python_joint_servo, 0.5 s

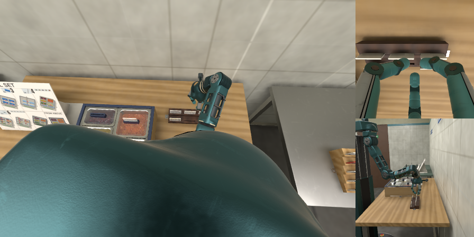R joints -9 21 88 39 -98 112, 490 136 126, -1 0 -100, -5 -100 0, 22, tips 0 -19 152, 17 10 152, -17 10 152. Torso joints 775. Base. Camera 82 29 846, 35 20 -91, 49 -87 0
arm.servo_j([-0.158, 0.366, 1.541, 0.689, -1.703, 1.954])
arm.gripper.move(0.022)
arm.move_thumb(0.000, -0.019, 0.152)
arm.move_index(0.017, 0.010, 0.152)
arm.move_middle(-0.017, 0.010, 0.152)
torso.move(0.775)
base.move(0.000, 0.000, 0.000)

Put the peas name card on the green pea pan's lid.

arm.servo_j([-0.042, 0.381, 1.467, 0.703, -1.724, 1.826])
arm.gripper.move(0.023)
arm.move_thumb(0.000, -0.020, 0.152)
arm.move_index(0.017, 0.009, 0.152)
